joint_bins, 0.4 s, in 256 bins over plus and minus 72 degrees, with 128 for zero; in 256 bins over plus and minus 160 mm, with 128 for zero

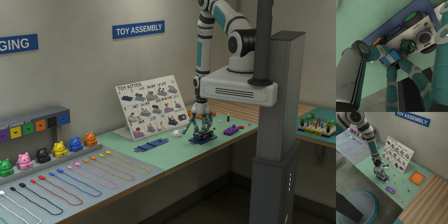R joints 40 58 118 1 4 153, 358 -253 62, 0 0 -100, -97 24 0, 25, tips 0 -21 147, 100 -33 140, 12 16 147, -12 17 147, -97 -32 142. Torso joints 871. Base. Camera -467 1634 811, 45 -84 -30, -88 -48 0

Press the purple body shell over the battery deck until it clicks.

128 127 128 128 128 128 42 128 128 127 134 126 123 128 128 127 128 128 128 120 126 122 128 128 128 128
